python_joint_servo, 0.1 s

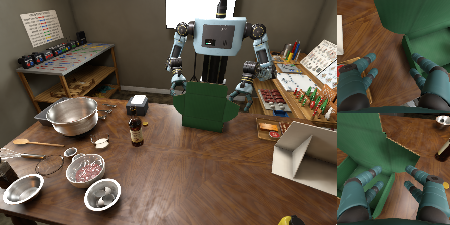R joints 0 18 -12 123 22 -65 90, 520 -141 1063, 72 34 -61, 39 -92 -4, 46, tips 19 -31 131, 19 31 131, -19 31 131, -19 -31 131. L joints 11 28 -21 120 25 -88 103, 492 180 1030, 47 -14 -87, -33 -94 -2, 70, tips 19 43 131, 19 -43 131, -19 -43 131, -19 43 131. Torso joints 857. Base. Camera 1423 59 1581, -79 -24 -56, -29 96 -1
right.servo_j([-0.008, 0.310, -0.215, 2.150, 0.382, -1.137, 1.575])
right.gripper.move(0.046)
right.move_thumb(0.019, -0.031, 0.131)
right.move_index(0.019, 0.031, 0.131)
right.move_middle(-0.019, 0.031, 0.131)
right.move_ring(-0.019, -0.031, 0.131)
left.servo_j([0.192, 0.491, -0.360, 2.091, 0.441, -1.533, 1.795])
left.gripper.move(0.070)
left.move_thumb(0.019, 0.043, 0.131)
left.move_index(0.019, -0.043, 0.131)
left.move_middle(-0.019, -0.043, 0.131)
left.move_ring(-0.019, 0.043, 0.131)
torso.move(0.857)
base.move(0.000, 0.000, 0.000)

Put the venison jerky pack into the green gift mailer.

right.servo_j([0.069, 0.547, -0.072, 1.968, 1.198, -0.931, 0.951])
right.move_middle(-0.019, 0.031, 0.130)
left.servo_j([0.237, 0.644, -0.193, 1.975, 0.777, -1.679, 1.537])
left.move_index(0.019, -0.044, 0.131)
left.move_ring(-0.019, 0.044, 0.131)
